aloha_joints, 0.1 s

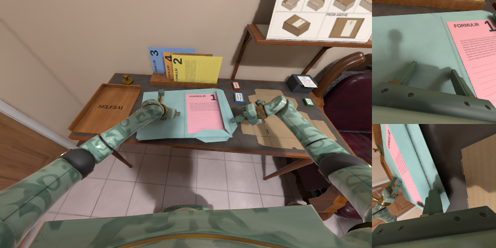R joints 39 40 -30 67 -109 86 -17, 541 -279 40, 17 73 -67, -15 -65 -75, 0. L joints 49 18 -57 80 41 -61 -137, 622 54 43, 61 -30 -73, -44 -90 0, 80. Torso joints 307. Base. Head -3 54. Camera 149 -4 573, 58 -3 -81, -5 -100 0
[0.856, 0.312, -0.987, 1.394, 0.714, -1.063, -2.387, 0.73, 0.686, 0.707, -0.518, 1.162, -1.905, 1.501, -0.301, 0.00, 0.307, 0.000, 0.000, 0.000, -0.051, 0.949]

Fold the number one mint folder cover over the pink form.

[0.827, 0.340, -0.989, 1.437, 0.711, -1.073, -2.370, 0.73, 0.686, 0.704, -0.520, 1.157, -1.908, 1.497, -0.302, 0.00, 0.307, 0.000, 0.000, 0.000, -0.054, 0.947]
